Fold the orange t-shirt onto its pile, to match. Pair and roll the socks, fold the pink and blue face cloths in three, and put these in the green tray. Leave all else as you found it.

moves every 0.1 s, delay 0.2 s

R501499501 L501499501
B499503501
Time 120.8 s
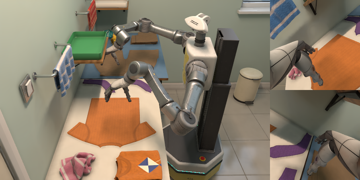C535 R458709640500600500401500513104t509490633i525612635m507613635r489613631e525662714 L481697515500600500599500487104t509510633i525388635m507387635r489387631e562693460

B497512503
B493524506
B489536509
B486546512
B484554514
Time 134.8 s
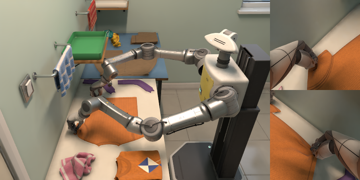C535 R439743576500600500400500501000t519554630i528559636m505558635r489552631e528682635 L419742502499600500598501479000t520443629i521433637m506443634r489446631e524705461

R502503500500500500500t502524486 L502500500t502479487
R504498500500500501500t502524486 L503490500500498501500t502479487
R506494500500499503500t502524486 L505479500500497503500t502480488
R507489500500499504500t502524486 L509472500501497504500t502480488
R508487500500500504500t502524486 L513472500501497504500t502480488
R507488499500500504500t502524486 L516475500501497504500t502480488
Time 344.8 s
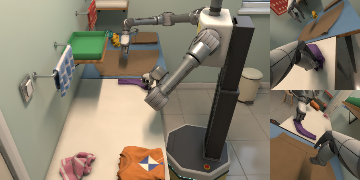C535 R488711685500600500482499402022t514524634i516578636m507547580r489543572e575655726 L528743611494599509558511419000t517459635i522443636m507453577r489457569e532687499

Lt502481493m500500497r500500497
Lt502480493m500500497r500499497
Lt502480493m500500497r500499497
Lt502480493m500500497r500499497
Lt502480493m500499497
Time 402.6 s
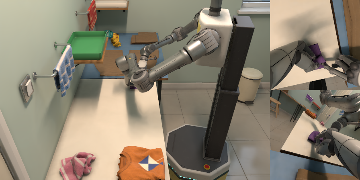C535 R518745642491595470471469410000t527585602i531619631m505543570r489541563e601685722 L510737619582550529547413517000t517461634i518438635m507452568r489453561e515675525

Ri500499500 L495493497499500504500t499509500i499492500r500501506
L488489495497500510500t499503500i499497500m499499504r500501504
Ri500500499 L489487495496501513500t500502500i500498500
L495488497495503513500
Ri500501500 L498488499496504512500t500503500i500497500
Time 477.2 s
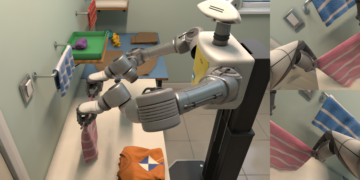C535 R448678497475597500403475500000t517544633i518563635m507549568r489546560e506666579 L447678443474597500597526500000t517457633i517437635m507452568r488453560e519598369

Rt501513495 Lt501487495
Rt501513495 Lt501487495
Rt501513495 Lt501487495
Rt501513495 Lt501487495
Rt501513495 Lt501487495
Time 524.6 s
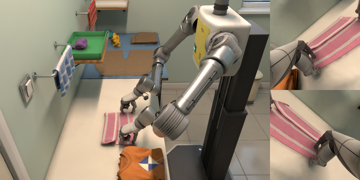C535 R492743539499600500400499494023t514523634i516578635m507547580r489543571e551684623 L493743478499600500600501497023t514476634i516422635m507453580r489456571e535643406

Li501500500
R501503501i499501501 L502502500
R501502501t500502500i499498501 Lt500497500i500503500
Rt501507499i501496500m500500499 Lt501491499i501510499m500500498r500500498
Rt501514497i501489498m500500496r500500497 L502501501t501486497i502515497m500500496r500500497
Rt501514497i501488497 Lt501486496i502516496r500500497
R502503501t501513497i502487497m500500497r500500497 Lt500489497i501512497m500500497r500500497
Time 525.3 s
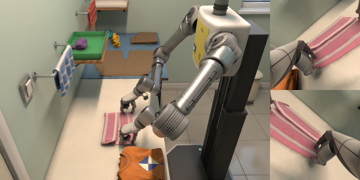C535 R492743539499600500400499494018t515527634i516576636m507547580r489543571e551684623 L493743478499600500600501497016t515472634i516426635m507453579r489456570e535643406

Rt500507498i501492498m500500497r500500497 L501501500t499496500i500504500m500500497r500500497
Rt499501500i500498500m500500497r500500497 Lt499501501i500499501m500500497r500500497
R502502500t499498501i499502501m500500497r500500497 Lt498503502i499497502m500500497r500500497
Rt499496502i499504502m500500497r500501497 Lm500500497r500499497
R502503501t499496502m500501497 Lt499503502i499496502m500499498
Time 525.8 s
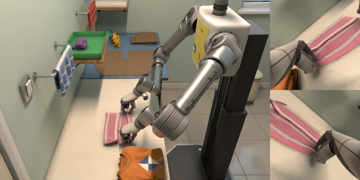C535 R492743539499600500400499494000t517540631i518564633m507547574r489543566e551684623 L493743478500600500600500497000t517461632i518439633m507453573r489456566e535643406

R501503501i499505502m500501500r500501500 L500502500t499502501m500499501r500499500
Rt499497501m500500502r500500502 L500502500m500500503r500500502
Lm500500502r500500503
R501503501t499495501i499506502m500500502r500500504 Lt500503500i499493502m500500502r500501504
Rt499493501i499507502m500501504r500499506 L500501500t499505500i498491502m500499504r500501505
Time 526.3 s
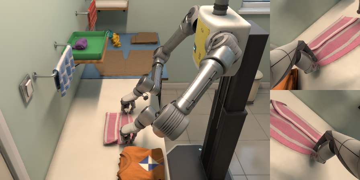C535 R492743539499600500400499494002t517538633i517564633m507547573r489544565e551684623 L494743478500600500600500497003t516465634i518438633m507453573r489455565e535643406

Rt499492501i499507502m500501504 Li498490502r500501505
R501503501t499493501i499508502m500501504 Li498490502m500499504
Rt499494501i499509502r500500501 Li499490502
R501503501t500501500i499503501m500499503 Lt500499500i499495501
Rt500508499i500496500m500499501r500500499 Lt500496499i500500501m500501502
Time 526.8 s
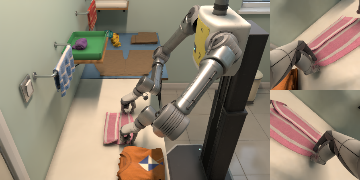C535 R492743539499600500400499494010t515532634i517567634m507548578r489543571e551684623 L493743478500600500600500497011t515470634i517433634m507452578r489457571e535643406

R501503501t501513497i501490497m500499497r500500497 L501501500t501490498i501506499m500501499r500500498
Rt501514496i502488496 L501501500t501486497i502511497m500500497r500500497
Rt501511497i502490497m500500497r500500497 Lt501487497i502512496m500500496r500500497
Rt500508498m500500497r500500497 Lt500491497i501509497m500500497r500500497
Rt500508498m500500497r500500497 Lt500492498m500500497r500500497
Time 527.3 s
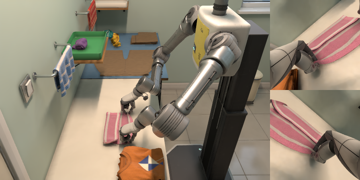C535 R492743539499600500400499494000t517541632i518560632m507547576r489543568e551684623 L493743478500600500600500497000t517460632i518440633m507452577r489456569e535643406

Rt500509498i501492498m500500497r500500497 L501501500t500492498i501507498m500500497r500500497
Rt500509497m500500497r500501497 Lt500492498m500500497r500500497
R502503500t500509497i501491497m500500497r500501497 L501501500t500491497i501508497m500500497r500499497
Rt500509497i501491497m500500497r500501497 L501502500t500491497m500500497r500499497
R502503501t500507498i501494498m500500497r500501498 Lt500491497m500500497
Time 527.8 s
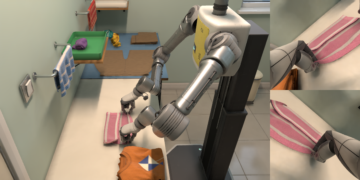C535 R492743539499600500400499494000t517542633i518560634m507548572r489544563e551684623 L493743478500600500600500497000t517459632i518440633m507452572r490456564e535643406

Rt500509497i501491497m500501498 Lt500491497m500500497r500499498
Rt501510497m500501498r500502499 Lt500491497m500499498
Rt501510497i502490497 Lt500491497r499499499
Rt501510497 Lt500491497r499499499
Rt501511496 Lt500491497
Rt501511496i502489496 Lt500491497
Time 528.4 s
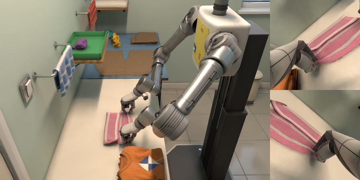C535 R492743539499600500400499494000t517541633i518560634m507549568r489547560e551684623 L493743478500600500600500497000t517459632i518440633m507451568r489454560e535643406

Rt500511496i501489496 Lt500491497
R502503500t500511496 Lt500491497
Rt501511496 Lt500491497
Rt501511496 L501501500t500491497
R502502501t501511496 Lt500491497
Rt501511496 Lt500491497i501509497
R502503501t501511496 L501502500t500491497
Rt501512496 Lt500491497
Rt501512496 Lt500490497
Rt501512496 Lt500490497
Rt501512496 Lt500490497
R500499501500501497500t501512496 L500498500500499498500t500490497
R498492501500503493500t501512496 L498491500500498494500t500490497
R496486500501504490500t501512496 L496485500500498491500t500490497
R496482500501504489500t501512496 L496481500500498490500t501490497i502510497
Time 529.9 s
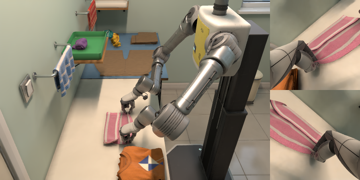C535 R492743539502600500400502495000t517541633i518560634m507549567r489547560e550684623 L493743478502600500600498498000t517458633i518440633m507451568r488454560e535642406

R494483500501503489500t501512496 L493482500500498489500t501490496
R489486500503501488500t501512496 L489486500501498488500t501489496
R485489500504499487500t501512496 L485489500501499487500t501488496i502511496e479472511
R483489499504499487500t501513496 L483490500501500487500t501488496i501510496e477472515
R483489500503499487500t501513495 L483489500501500487500t501488496
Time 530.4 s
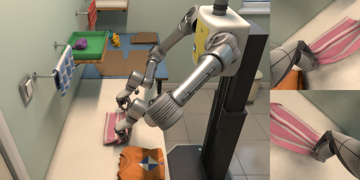C535 R488735539522597502403522500000t517541633i518559634m507549567r489547560e542681619 L490735478522598502598478501000t517459633i518441634m507451568r488454560e529631407

R484490500503499487500t501513495 L484489500501499486500t501488496i501511496
R485492500503498487500t501513495i502489496 L485492500501499486500t501488496
R485497500503498487500t501513495e476482480 L485497501501499487500t501488496
R485501500504498487500t501513495 L485500500501499487500t501487495
R485502499503498487500t501513495 L485502500501499487500t501487495
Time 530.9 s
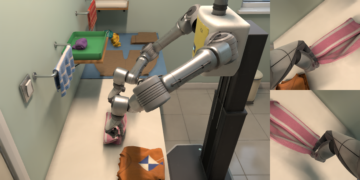C535 R480731539545589509411546500000t517541633i518559634m507549567r489547560e530673611 L482731477545589504589455501000t517459633i518442634m507451568r488454560e518618415

R485502500503498487500t501513495 L484502500501499487500t501487495
R485502500503498487500t501513495 L485502500501499487500t501487495
R488505500502499488500t501513495 L488504501501500487500t501487495e488512527
R492509500501500490500t501513495 L493509501501500489500t501487495
R495513501500500491500t501513495 L495513501500500490500t501487496
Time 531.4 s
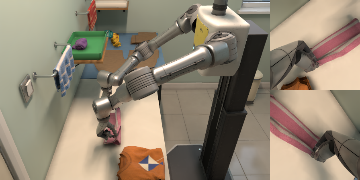C535 R473732538566574515425567500000t517541633i518559634m507549567r489547560e520664598 L474732477565576507576435501000t517459633i518442634m507451568r488454560e510615427

R495514501500500492500t501513496 L496514501499500491500t501487496
R497511501500500494500t501513496 L498511501499500493500t501487495
Rt501513495 Lt501487495
R501500501t501514495 Lt501487495
Rt501514495 L502498501500500500500t501487495
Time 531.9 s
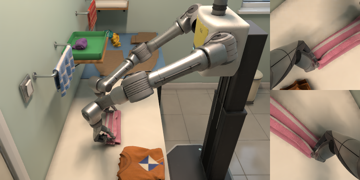C535 R470738538577562515437577500000t517541634i518559634m507549567r489547560e516660583 L471738478577564508564423500000t517459634i518442634m507451568r488454560e507626438

R502499502500500500500t501514495 Lt501487495
Rt501513495 Lt501487495
Rt501513495 Lt501487495
Rt501513495 Lt501487495
Rt501514495 Lt501487495
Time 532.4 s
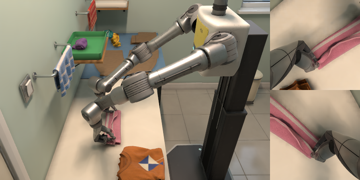C535 R470738539576563515437577500000t517541634i518559634m507549567r489547560e516660582 L471738478577564508564423500000t517459633i518442634m507451568r488454560e507627438

R503498501t501514495 L502498502t501487495
Rt501514495 Lt501487495
R502498501t501514495 Lt501487495
Rt501514495 Lt501487495
Rt501514495 Lt501487495
Rt501514495 Lt501487495
Rt501514495 L501499501t501487495
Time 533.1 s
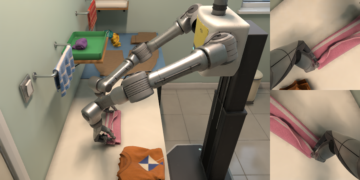C535 R470738538576563515437577500000t517541634i518559634m507549567r489547560e516660583 L472738478577564508564423500000t517459633i518442634m507451568r488454560e507627438

R500498501t501514495 L497498500t501487495
R498498501t501514495 L493498500t501487495
R499497501t501514495 L495497501t501487495
R502497501t501513495 Lt501487496
R504497501t501509497i501493498m500500502r500499502 L502496501t501491497i501506498m499500502r501501502
R504497501t500501499i500501500m499499508r500499506 L503496500t500499500i500499501m499501504r501501506
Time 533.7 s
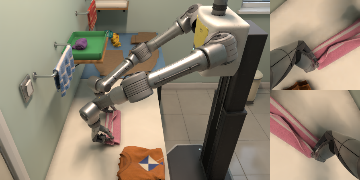C535 R469737538576563515437577500000t517541634i518559634m507549567r489547560e516659582 L469737478577564508564423500000t517459633i518442634m507451568r488454560e507628440

R503497501t499495501i499507502m499500508r500496508 L503497500t499506501i499492502m499501510r501502510
R503497501m499499509r500498508 L503497501t499505501m500501506r500502509
R503497501t499492501i499509501 L503497501t499508501i499491501
R503497501t499497500i499502500m500499504r500500503 L503497501t500502500i500498500m500500502
R503497501t499496500i499504500 L503497501t499503500i499497500
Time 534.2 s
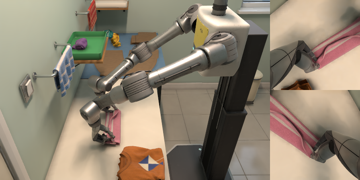C535 R470736538576563515436577500004t516536634i517565636m506547577r489543569e516660583 L470736478577564508564423500004t516464634i517435636m507453576r489457570e507626439

R502497501t499496500i499505500 L502497500t499504500i499495500m500500502
R496497501 L496498500m500500502
R488498501i500503500 L488498501
R484499500 L484499501
R483499500500499501500t500499500i500501500 L483499501500500501500m500500501
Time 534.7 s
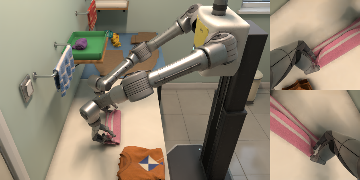C535 R469736538576563515437577500013t515530634i516571635m507547580r489543571e516660583 L469735478577564508564423500013t515470635i516429636m507453579r489457571e507626438

R484497501500499505500t500499500 L483497500500500505500t500501500i500499500e496504513
R485495501500500509500t500499500 L484495501500501508500i500500499
R485495502500500511500t500498500i500502500 L484494501499501510500t500502500i500498500
R486495501500499511500 L485496501499500511500t500501500i500499500
R494495501500499512500t500498500i500502500 L493496500499500513500t500502500i500497501
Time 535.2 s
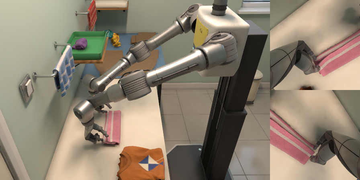C535 R459735538571568516431572500015t515529634i517572635m507547580r489543571e513654574 L459735478572569507569428500014t515471635i516428635m507453580r489457571e506627444

R503495500499499514500 L502496500500501514500i500499500
R509495500499498515500t500498500i500502500e507514539 L508494501501502515500t500503500i500497500
R510495500499498515500 L509494501501502515500t500500499i499500500
R509496500499498514500t500498500i500502500 L509495501501502515500t500502500i500497500e505488483
R508497499498498514500 L509497500501501514500t500501500i500499500e508494482
